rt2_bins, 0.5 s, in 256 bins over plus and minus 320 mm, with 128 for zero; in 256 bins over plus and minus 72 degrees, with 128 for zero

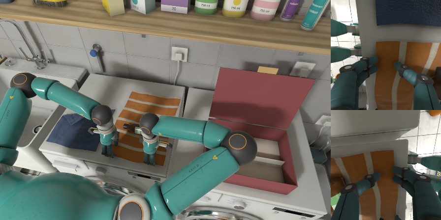R 363 -190 29, -2 0 -100, -100 3 2, 25, tips 0 -21 144, 12 22 145, -12 22 145. L 366 -10 26, -2 1 -100, 100 -2 -2, 35, tips 0 27 145, 12 -25 146, -12 -25 146. Base. Camera -37 -333 835, 63 14 -76, 21 -98 0

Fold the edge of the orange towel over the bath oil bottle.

0 128 128 121 128 128 128 181 128 126 129 128 129 129 128 129 129 128 128 124 128 128 128 185 128 127 128 128 129 128 128 129 128 128 128 128
